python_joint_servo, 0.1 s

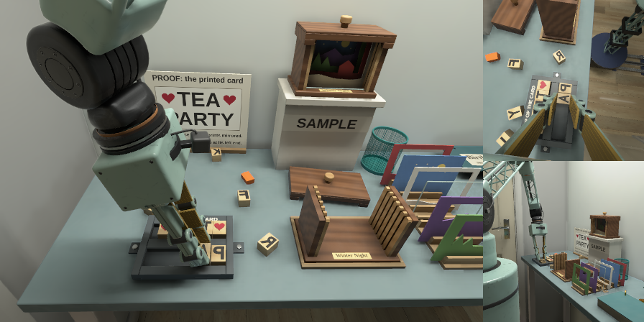R joints 34 57 87 -12 50 -25, 666 -495 53, -28 0 -96, 0 100 -1, 33. Torso joints 272. Camera 618 -188 471, -6 -80 -60, -100 4 5
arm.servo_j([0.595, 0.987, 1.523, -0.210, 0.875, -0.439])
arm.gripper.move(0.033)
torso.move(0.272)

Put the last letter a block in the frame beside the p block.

arm.servo_j([0.596, 0.992, 1.528, -0.206, 0.865, -0.443])
arm.gripper.move(0.000)
